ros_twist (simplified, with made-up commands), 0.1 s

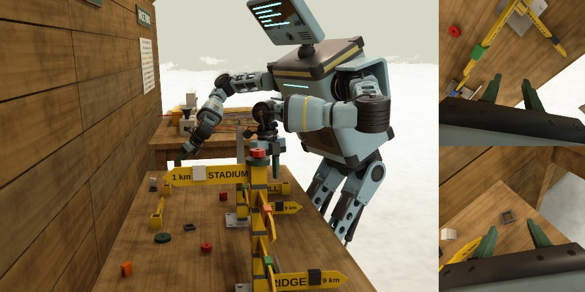R 498 -506 84, 41 -53 -74, -80 -61 -1, 58. L 471 305 211, -1 7 -100, -99 -12 0, 41. Base. Camera 1103 1367 610, -39 -89 -23, -91 41 -4

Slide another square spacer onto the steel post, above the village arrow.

right_twist: {linear: {x: 0.075, y: -0.038, z: -0.022}, angular: {x: -0.07, y: -0.07, z: 0.34}}
right_gripper: {position: 0.058}
left_twist: {linear: {x: -0.197, y: 0.094, z: -0.129}, angular: {x: 0.27, y: 0.09, z: 1.43}}
left_gripper: {position: 0.043}
cmd_vel: {linear: {x: 0.000, y: 0.000}, angular: {z: 0.00}}
